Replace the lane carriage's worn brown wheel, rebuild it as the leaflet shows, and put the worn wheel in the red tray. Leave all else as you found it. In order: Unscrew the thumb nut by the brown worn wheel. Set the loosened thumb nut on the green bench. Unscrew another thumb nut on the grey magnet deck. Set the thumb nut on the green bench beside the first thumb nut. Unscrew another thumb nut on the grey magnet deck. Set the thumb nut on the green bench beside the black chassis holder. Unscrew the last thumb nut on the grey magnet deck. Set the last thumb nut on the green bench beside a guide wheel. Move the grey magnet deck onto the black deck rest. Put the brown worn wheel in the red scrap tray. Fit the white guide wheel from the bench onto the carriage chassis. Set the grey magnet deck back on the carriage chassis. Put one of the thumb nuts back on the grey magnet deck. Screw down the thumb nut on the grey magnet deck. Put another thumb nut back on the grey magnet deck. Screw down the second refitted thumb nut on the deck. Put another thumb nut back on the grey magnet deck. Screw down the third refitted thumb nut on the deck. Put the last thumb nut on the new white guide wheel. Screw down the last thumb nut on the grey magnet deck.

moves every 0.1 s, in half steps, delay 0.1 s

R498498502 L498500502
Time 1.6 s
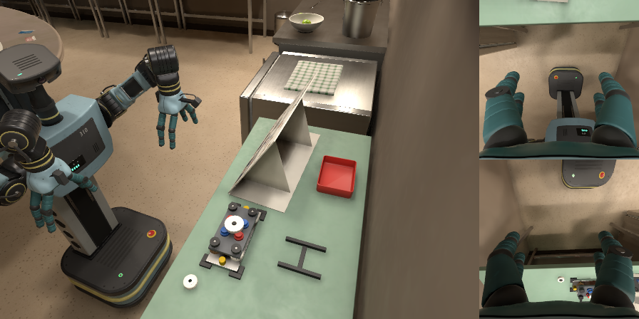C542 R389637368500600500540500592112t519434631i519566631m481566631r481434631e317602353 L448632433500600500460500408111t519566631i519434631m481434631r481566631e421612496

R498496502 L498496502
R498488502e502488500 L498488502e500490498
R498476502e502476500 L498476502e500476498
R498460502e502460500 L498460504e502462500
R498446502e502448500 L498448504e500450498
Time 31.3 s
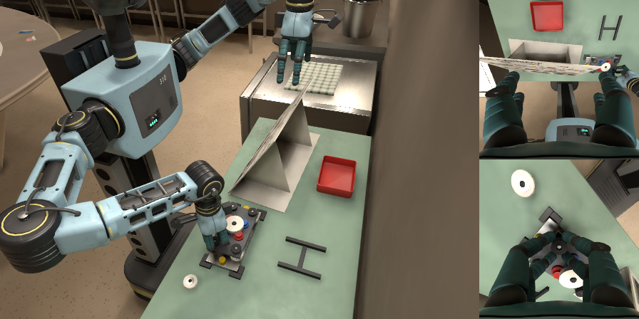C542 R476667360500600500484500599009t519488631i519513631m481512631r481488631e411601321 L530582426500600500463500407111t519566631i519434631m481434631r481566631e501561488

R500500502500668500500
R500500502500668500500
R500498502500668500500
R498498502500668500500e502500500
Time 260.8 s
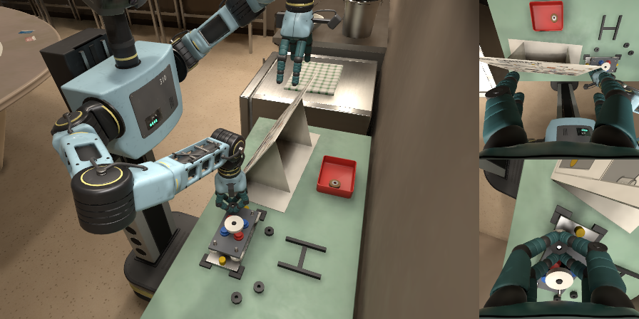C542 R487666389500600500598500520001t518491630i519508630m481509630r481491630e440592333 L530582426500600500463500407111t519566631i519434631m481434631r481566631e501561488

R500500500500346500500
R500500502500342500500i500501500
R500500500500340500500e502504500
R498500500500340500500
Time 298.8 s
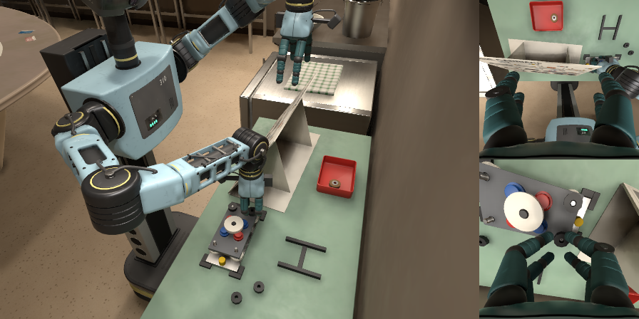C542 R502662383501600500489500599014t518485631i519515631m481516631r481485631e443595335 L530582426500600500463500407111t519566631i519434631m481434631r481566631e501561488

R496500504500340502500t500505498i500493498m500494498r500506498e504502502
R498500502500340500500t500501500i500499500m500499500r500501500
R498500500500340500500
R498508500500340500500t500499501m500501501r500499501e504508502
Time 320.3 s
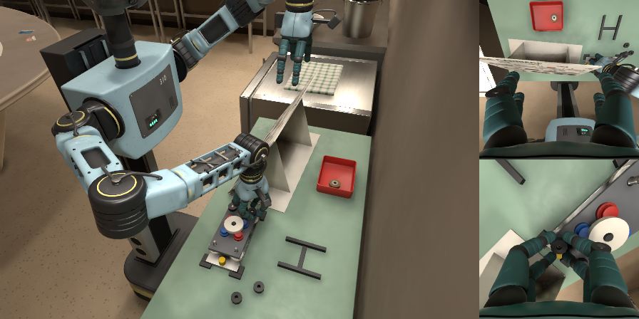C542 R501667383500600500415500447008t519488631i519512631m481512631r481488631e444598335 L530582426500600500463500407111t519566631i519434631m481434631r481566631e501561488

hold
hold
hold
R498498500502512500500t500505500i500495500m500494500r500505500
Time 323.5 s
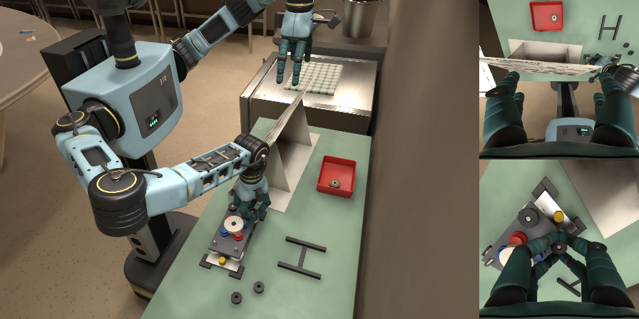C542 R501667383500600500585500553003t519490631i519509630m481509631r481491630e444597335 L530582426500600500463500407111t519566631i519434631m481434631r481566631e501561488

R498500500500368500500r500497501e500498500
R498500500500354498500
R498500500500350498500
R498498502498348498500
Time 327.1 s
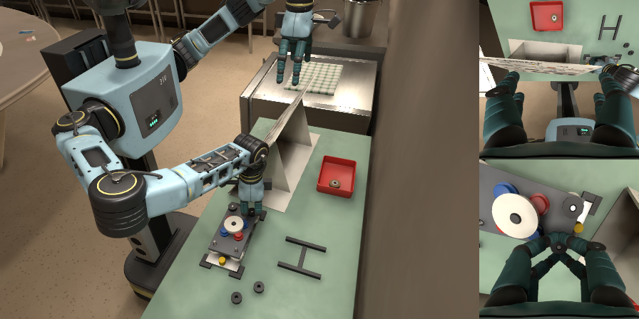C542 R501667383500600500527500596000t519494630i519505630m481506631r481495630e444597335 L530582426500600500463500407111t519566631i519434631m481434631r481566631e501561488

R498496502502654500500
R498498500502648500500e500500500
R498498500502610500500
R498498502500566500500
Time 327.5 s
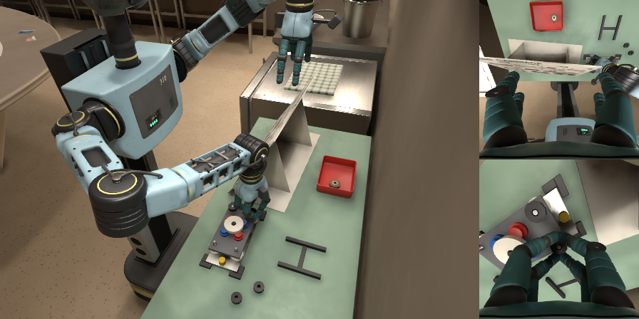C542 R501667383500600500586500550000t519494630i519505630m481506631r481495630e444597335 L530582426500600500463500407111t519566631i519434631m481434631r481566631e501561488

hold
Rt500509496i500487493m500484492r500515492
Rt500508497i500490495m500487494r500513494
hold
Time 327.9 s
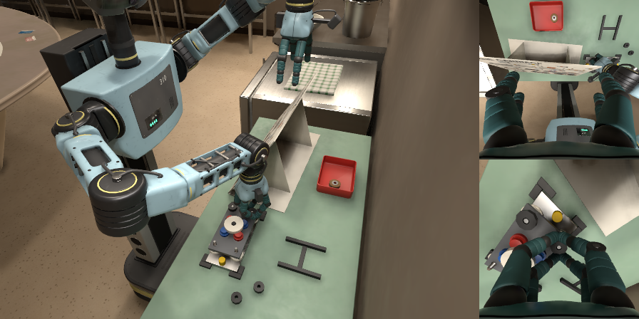C542 R501667383500600500592500539000t519494630i519505630m481506631r481495631e444597335 L530582426500600500463500407111t519566631i519434631m481434631r481566631e501561488

R498496502500496500500t500508497
R498498502500484500500t500504498i500494497m500491496r500508496
R498498502500464500500t500499500i500501500m500499499r500499499
R498498502500428500500t499495501i500506501m500505500r500494500
R498498502500394500500t499494501i500506501m500506500r500494500e500500500
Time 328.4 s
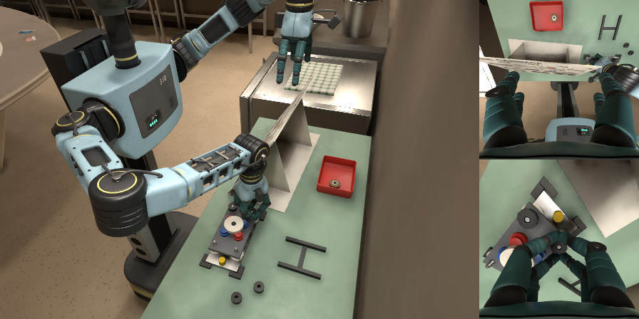C542 R501667383500600500587500548000t519493630i519507630m481507631r481493631e444597335 L530582426500600500463500407111t519566631i519434631m481434631r481566631e501561488

R498498502500368500500
R498498500500356500500t500498500
R498498500500350500500e500500500
R498500500500348500500
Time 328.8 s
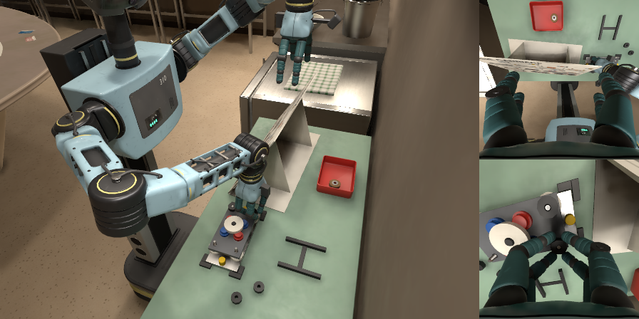C542 R501667383500600500539500592008t518488631i519512631m481512631r481488631e444597335 L530582426500600500463500407111t519566631i519434631m481434631r481566631e501561488

R498500502500348500500
R498500502498348498500e500500500
R498498502498348498500
R498498502498348498500
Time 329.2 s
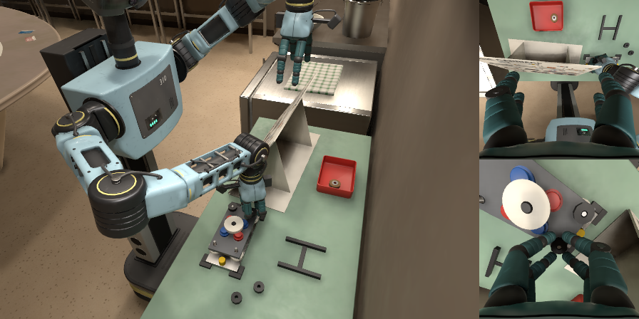C542 R501667383500600500460500592008t518488631i519512631m481512631r481488631e443597335 L530582426500600500463500407111t519566631i519434631m481434631r481566631e501561488

R498498502500346500500e500500500
R498500502500346500500
R500500500500348500500
R500500500498348500500e504502502
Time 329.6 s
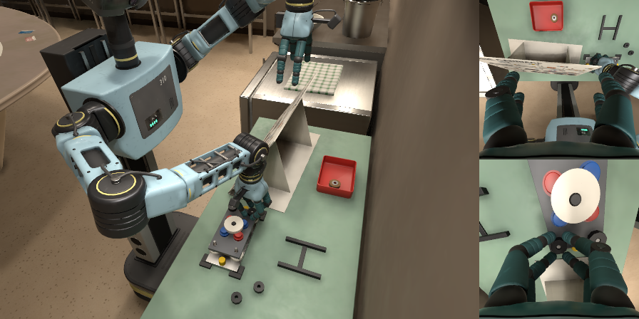C542 R501667383500600500406500534008t518488631i519512631m481512631r481488631e443598335 L530582426500600500463500407111t519566631i519434631m481434631r481566631e501562488

R498498500498348500500
R498498502500354500500
R498498502500392500500
hold
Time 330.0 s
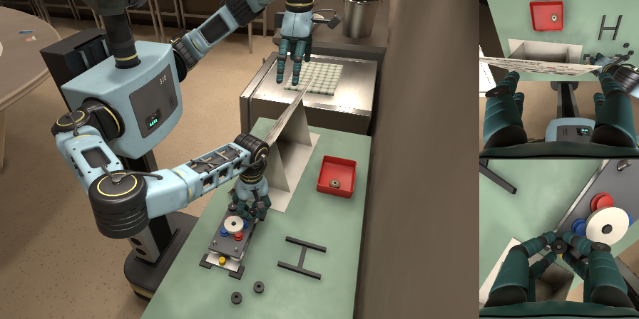C542 R501667383500600500409500458008t518488631i519512631m481512631r481488631e444598335 L530582426500600500463500407111t519566631i519434631m481434631r481566631e501561488

R498498500500472498500
hold
hold
R498500502
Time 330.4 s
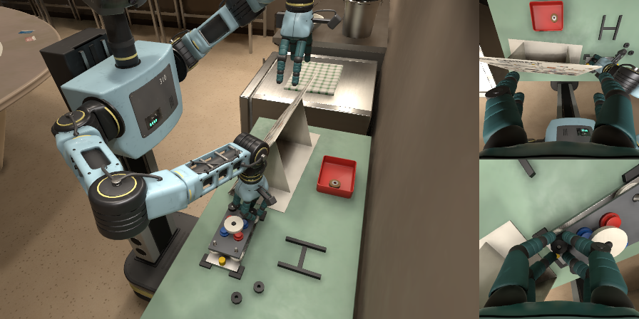C542 R501667383500600500419500441008t518488631i519512631m481512631r481488631e443598335 L530582426500600500463500407111t519566631i519434631m481434631r481566631e501561488

R498500502500502500500t500505500i500495500m500495500r500505500
R498500502500512500500
R500498502500530500500t500505500i500495500e502494502
R498498502500568500500t500505500i500495500m500495500r500505500
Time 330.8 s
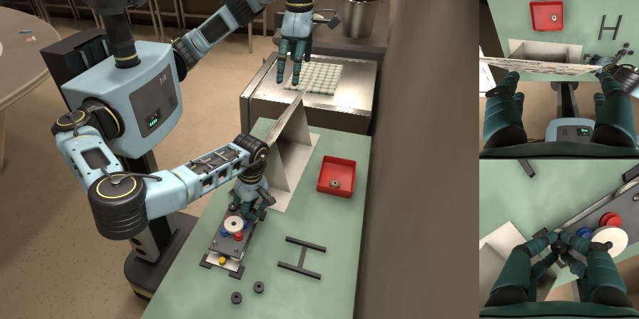C542 R501667383500600500416500445000t518492631i519508631m481508631r481492631e443598335 L530582426500600500463500407111t519566631i519434631m481434631r481566631e501561488

R498498502500604500500t500502499i500497499m500498499r500502499
R498498502500634500500t500506497i500492496m500492496r500508496e502494502
R498500502500648500500t500510495i500486493m500486493r500513493
R498500502500654500500t500513493i500482490m500482490r500518490
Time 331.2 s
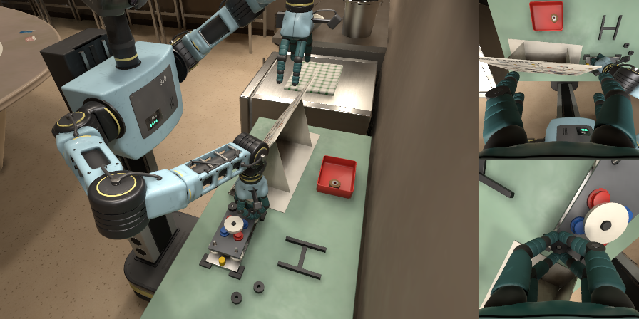C542 R501667383501600500400501503000t518493631i519506631m481507630r481494630e443598335 L530582426500600500463500407111t519566631i519434631m481434631r481566631e501561488

R498498502500656500500t500513493i500482490m500481490
R498498502500656500500t500513494e506498504
R498498502500656500500r500517491
R498498502500656500500
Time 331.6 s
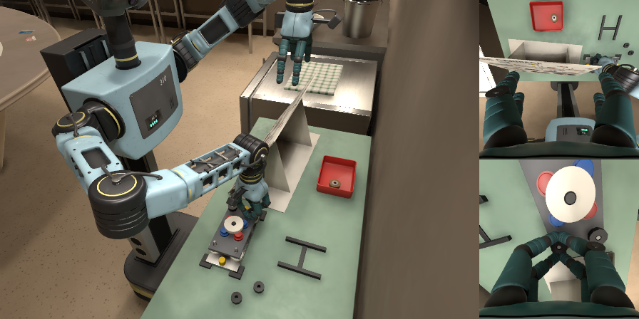C542 R501667383500600500434501575000t519494631i519505630m481506630r481495630e444597335 L530582426500600500463500407111t519566631i519434631m481434631r481566631e501561488

R498498502502658500500e502498502
R498498500502658500500
R498498500502658500500
R498498502500656500500e502494502
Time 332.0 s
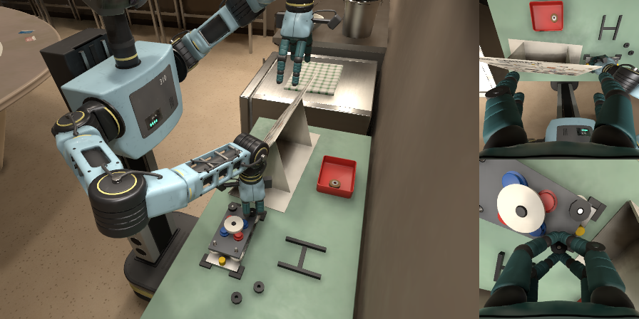C542 R501667383500600500511500599000t519494631i519505630m481506630r481495630e444597335 L530582426500600500463500407111t519566631i519434631m481434631r481566631e501561488

R498498502500648500500
R498498502500610500500
R498498502500566500500
hold
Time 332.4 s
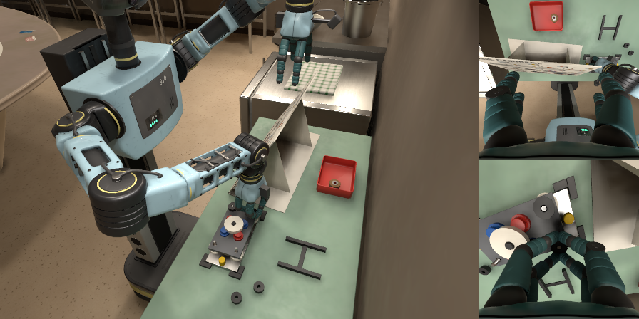C542 R501667383500600500569500573000t519494631i519505630m481506630r481495630e444597335 L530582426500600500463500407111t519566631i519434631m481434631r481566631e501561488

Rt500510495i500485492m500485493r500515493
Rt500509496i500488494m500488494r500512494
hold
Rt500506497i500491496m500491496r500508496
Rt500502499i500498499m500497499r500502499
R498494502500496500500t500493500i500507500m500507500r500493500
R498482502500468500500t500482500i500519500m500518500r500481500
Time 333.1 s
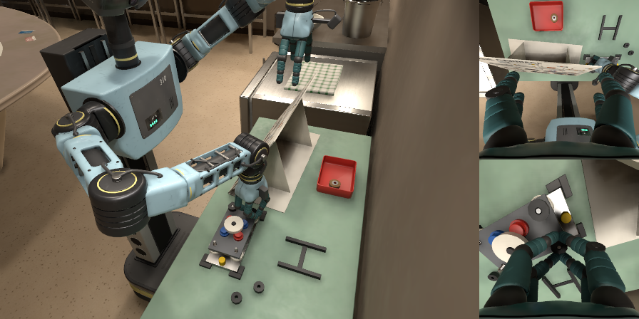C542 R501667383500600500572500569000t519493631i519506631m481507631r481494630e444597335 L530582426500600500463500407111t519566631i519434631m481434631r481566631e501561488

R498472502500432500500
R498472500500394500500r500484500e498490500
R498482500500368500500i500506500m500506500r500493500e502494502
R498492500500352500500e500498500
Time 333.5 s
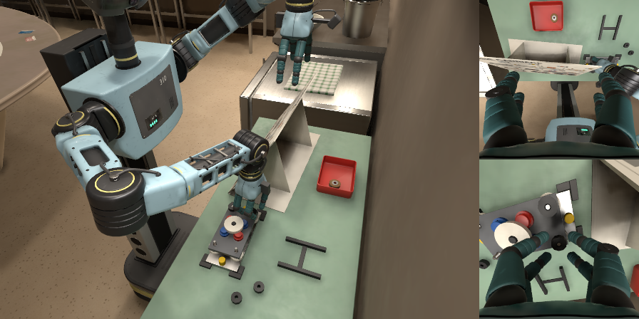C542 R501663383500600500543500590031t519476631i519523631m481523631r481476631e443595335 L530582426500600500463500407111t519566631i519434631m481434631r481566631e501561488

R498496502500344500500e500500500
R498498502500342500500
R498498504500342498500
R500498510502352496500
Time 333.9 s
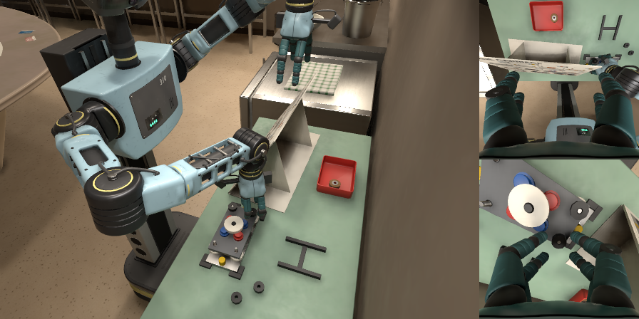C542 R501663383500600500464500593032t519476631i519524631m481524631r481475631e443596335 L530582426500600500463500407111t519566631i519434631m481434631r481566631e501562488

R501498518506362492500e496508496
R501496524512372490500e496510496
R501498524514380491500e498508498
R499504520512400494500
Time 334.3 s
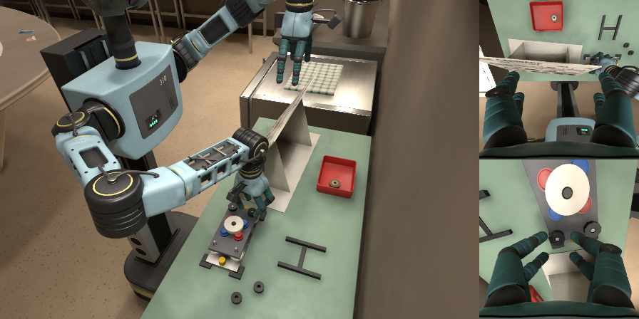C542 R502663386502600505411499545032t519476631i519524631m481524631r481475631e443597334 L530582426500600500463500407111t519566631i519434631m481434631r481566631e501561488

R498514512508420496500
R496522506504440498500
R494526504502456498500
R494520502502472500500
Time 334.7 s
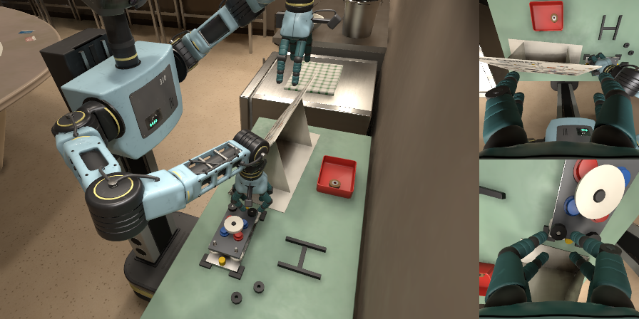C542 R501665388500599510400500503032t519476631i519524631m481524631r481475631e443599334 L530582426500600500463500407111t519566631i519434631m481434631r481566631e501561488

hold
R498504500500494500500
hold
hold
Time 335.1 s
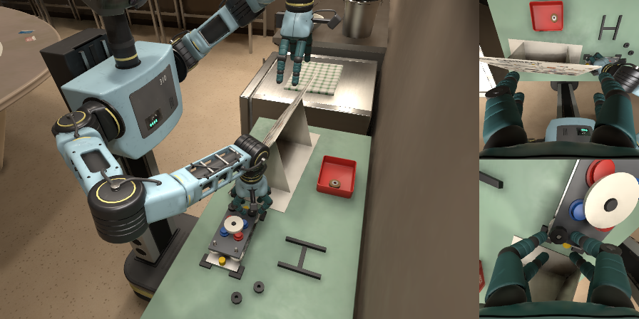C542 R501667388499599511400500494032t519476631i519524631m481524631r481475631e443600334 L530582426500600500463500407111t519566631i519434631m481434631r481566631e501561488

R498498502
Rt500505500i500495500m500495500r500505500
Rt500503500i500496500m500496500r500503500
Rt500512496i500482494m500482494r500518494
Rt500505500i500496500m500496500r500504500
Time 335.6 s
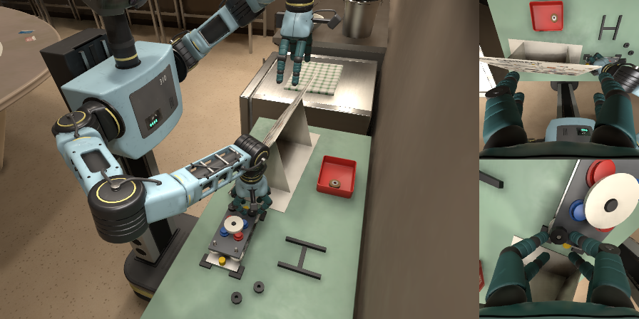C542 R501667388499599510400500494026t519479631i519521631m481521631r481478631e443600334 L530582426500600500463500407111t519566631i519434631m481434631r481566631e501561488

Rt500499501i500501501m500497501r500503501
Rt500498501i500502501m500501503r500499503
R498500500500504500500
R502500500500520500500t500509497i500487496m500490496r500510497
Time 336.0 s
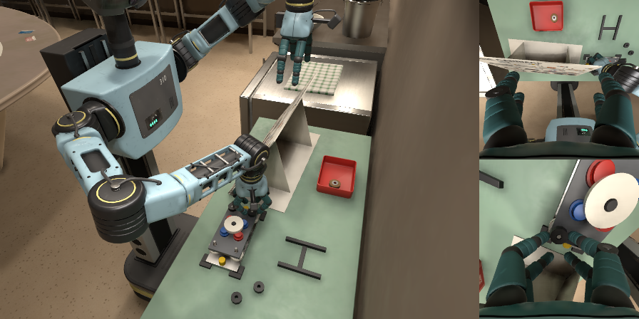C542 R501667388499599510400500494026t519479631i519521631m481515631r481484631e443600334 L530582426500600500463500407111t519566631i519434631m481434631r481566631e501561488

R504500500500542500500t500521492i500470486m500474486r500526487
R508498500500558500500t500530485i500458474m500463474r500537474
R508498500500568500500i500459472r500530477
R508498498500570500500t500528485i500459473m500472479r500528479e502494502
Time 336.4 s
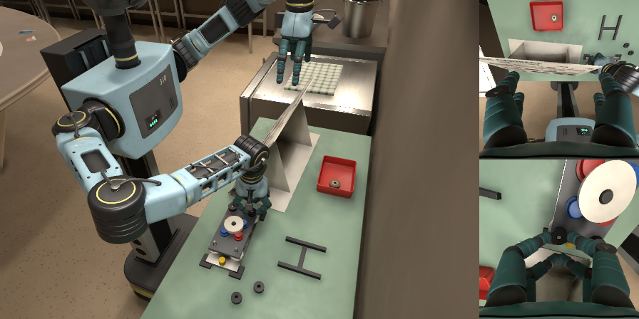C542 R502667388502599510402500519019t519483630i519518631m481504626r481495627e443601334 L530582426500600500463500407111t519566631i519434631m481434631r481566631e501561488

R508498498500572498500m500473480
R506498496500572498500
R506498496500572498500
R506498494500572500500
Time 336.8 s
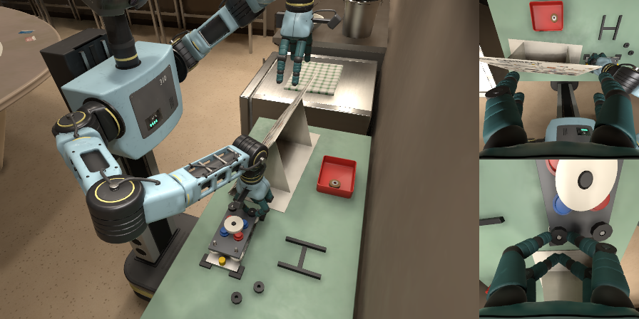C542 R504667387506599509416500555018t519483630i519517631m481504626r481495627e442600334 L530582426500600500463500407111t519566631i519434631m481434631r481566631e501561488

R506498494500572500500
R504498494500572500500e502492502
R504498494500572500500
R504498492500572500500
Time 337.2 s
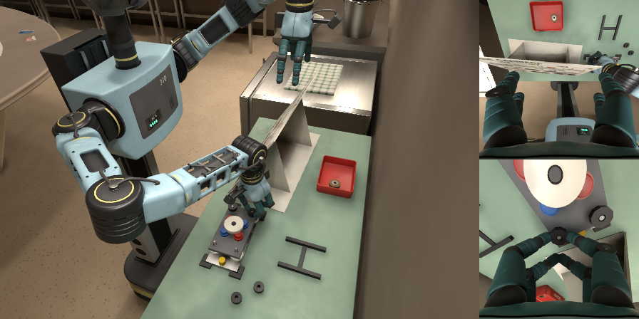C542 R505667386509599506442500582018t518483630i519517630m481504626r481495627e442599334 L530582426500600500463500407111t519566631i519434631m481434631r481566631e501562488

R504498492500574500500
R502498492500574500500
R502498492498572500500
R500498494500560500500
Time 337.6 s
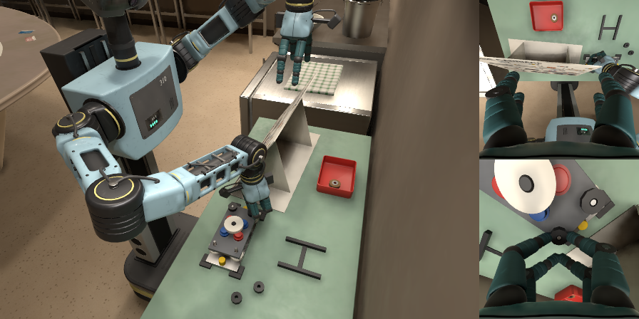C542 R506667384510599503477500597018t517483630i519517630m481504626r481495627e442599334 L530582426500600500463500407111t519566631i519434631m481434631r481566631e500562487

R500498496498546500500
R498498496500534500500
R498498504500488500500
hold
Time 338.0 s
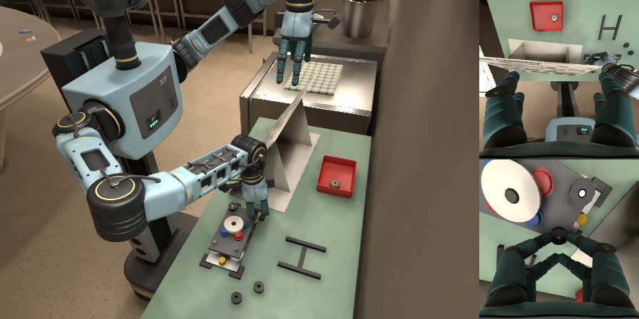C542 R506667384511599501494500600018t517483630i519517631m481504626r481495627e443599334 L530582426500600500463500407111t519566631i519434631m481434631r481566631e500562487

hold
hold
hold
R498498498500520500500t502527486i499459473
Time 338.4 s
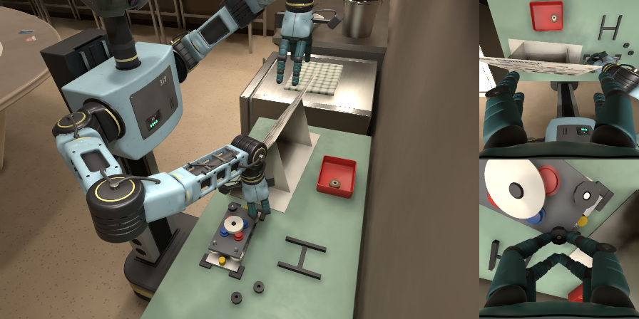C542 R506667384510599502484500599018t517483630i519517630m481504626r481495627e442600334 L530582426500600500463500407111t519566631i519434631m481434631r481566631e500562487

R498498496498536500500i499459473
R498498496498536500500i498460473
Ri498459473
Ri498459473
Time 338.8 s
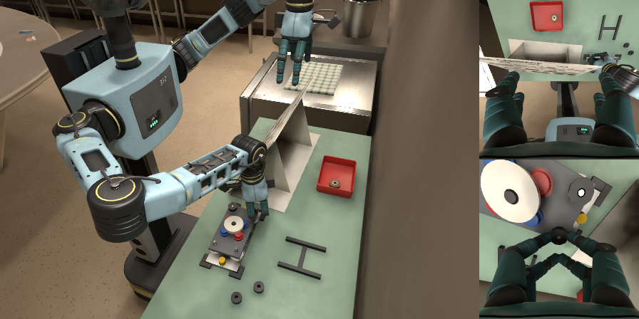C542 R506667383511599500498500600019t517483630i519517631m481504626r481495627e443600334 L530582426500600500463500407111t519566631i519434631m481434631r481566631e500562487

Rt502528486i498459473
Ri498459473
Ri498459473
Ri498459473r500527480
Ri498460473
Ri498460473
R500500498t502527486i497460474m500473481
Ri497460474
Ri497460474r500527481
Ri497460474
Ri497460474
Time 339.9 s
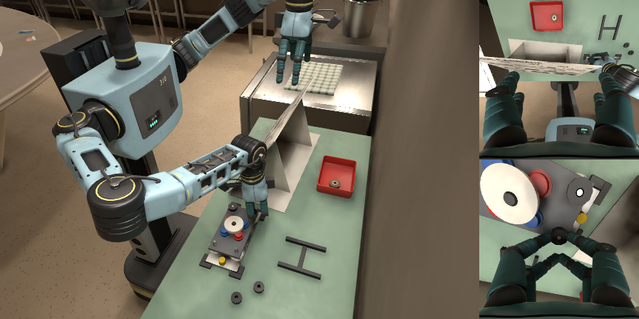C542 R506667383510599500500500600019t517483630i519518631m481504627r481495627e443600334 L530582426500600500463500407111t519566631i519434631m481434631r481566631e500562487

Ri497460474m500474481
Ri497460474
Rt501514495i498478490m500486492r500515492
R498498500t500499500i500499500m500499500r500499500
R498496500t500498500i500502500m500502500r500498500
Rt500496500i500504500m500504500r500496500
R500488500t501494500i500506499m500512501r500490501
R498474500t501493501i500506500m500514503r500488503
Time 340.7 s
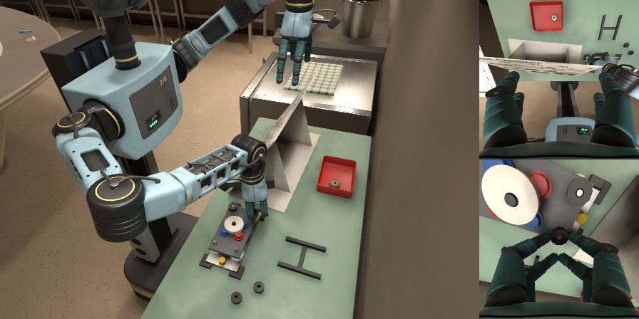C542 R506667383511599499501500600026t517479630i519522631m481507627r481491628e443599334 L530582426500600500463500407111t519566631i519434631m481434631r481566631e500562487

R499466478500498500500t501497501i500503500m500514503r500488503e486482492
R502468436500494500500r500491502e465486477
R504478392500488500500t501501500i500499500m500506501e449490468
R507488364500484500500m500504501r500496501
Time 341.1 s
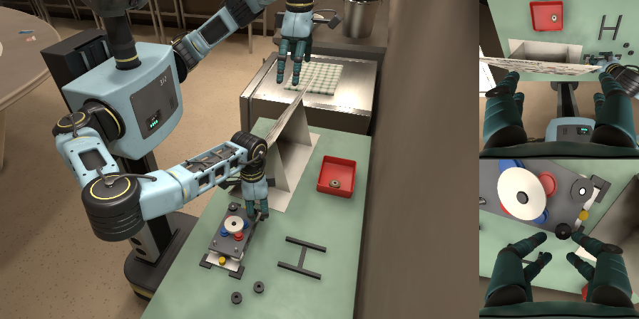C542 R506662378511599500500500600034t518475631i519525631m481521630r481478631e439597331 L530582426500600500463500407111t519566631i519434631m481434631r481566631e500562487

R505494352500482500500
R507498348500482500500
R505502352498484500500
R505508354498484500500
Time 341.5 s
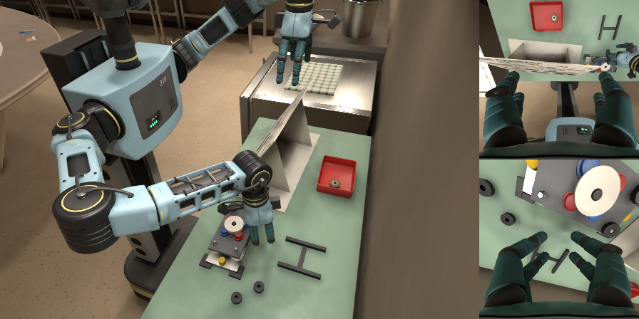C542 R507662356510599502490499600033t519475631i519525631m481524631r481476631e430599327 L530582426500600500463500407111t519566631i519434631m481434631r481566631e500562487

R504530376498486500500
R503560408498490500500e494520498
R502570446
R499554474
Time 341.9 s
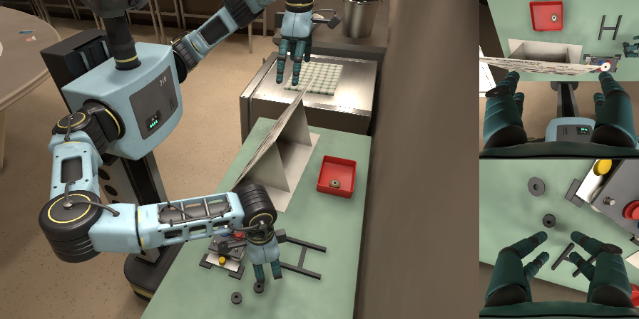C542 R508667337510599502483499599033t519475631i519525631m481524631r481476631e427601326 L530582426500600500463500407111t519566631i519434631m481434631r481566631e500562487

hold
hold
hold
hold
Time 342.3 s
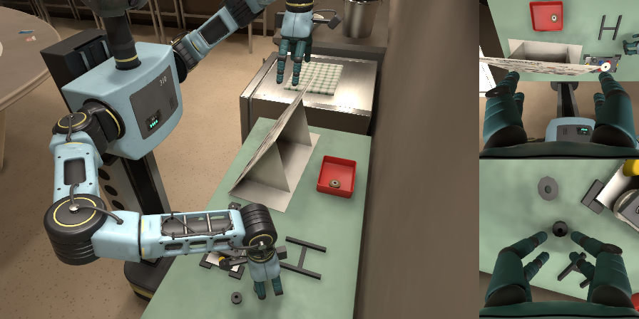C542 R508672335510599502483500598033t519475631i519525631m481524631r481476631e427602326 L530582426500600500463500407111t519566631i519434631m481434631r481566631e500562487

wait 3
R500498504
hold
R500498504
hold
hold
R498508504
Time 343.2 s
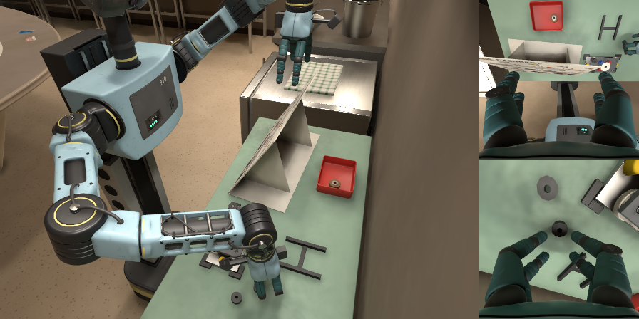C542 R508672335510599501483500599033t519475631i519525631m481524631r481476631e428602326 L530582426500600500463500407111t519566631i519434631m481434631r481566631e500562487

R496520504
R496528504
R498528504
R498520504
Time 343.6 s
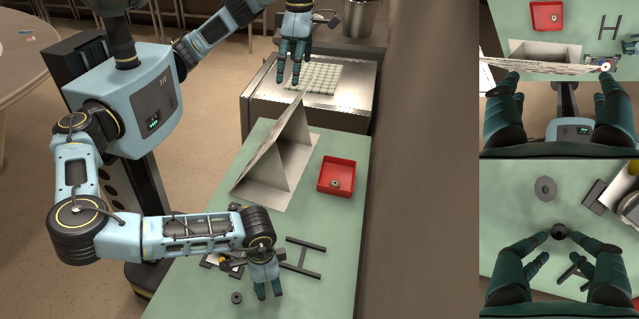C542 R508676335510599501483500599033t519475631i519525631m481524631r481476631e428604326 L530582426500600500463500407111t519566631i519434631m481434631r481566631e500562487

R498512504
hold
hold
hold
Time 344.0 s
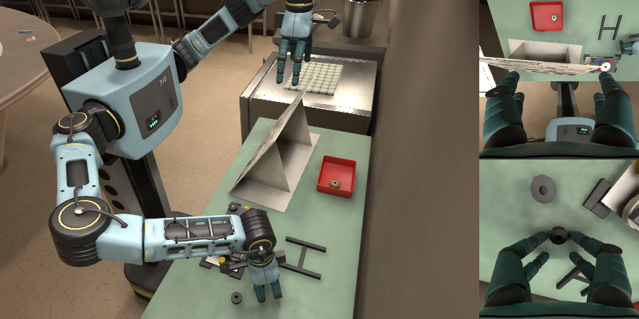C542 R508677335510599501483500599033t519475631i519525631m481524631r481476631e428604326 L530582426500600500463500407111t519566631i519434631m481434631r481566631e500562487

Rt500506500i500495500m500495500r500506500
Rt500511500i500489500m500490500
Rt500505500
Rt500505500i500496500m500495500r500506500
Rt500502499i500498499m500499500r500502499
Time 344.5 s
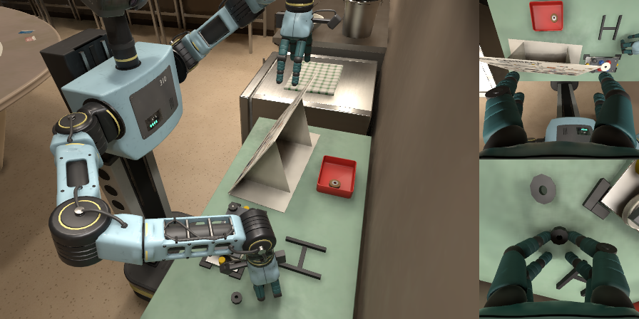C542 R508677335510599501483500599022t519481632i519519632m481516631r481482631e428604326 L530582426500600500463500407111t519566631i519434631m481434631r481566631e500562487

Rt500508498i500491497m500494498r500508497
Rt500512495i500483493m500487494r500514494
Rt500514494i500478491m500483492r500517492
R498494502m500487494r500513494
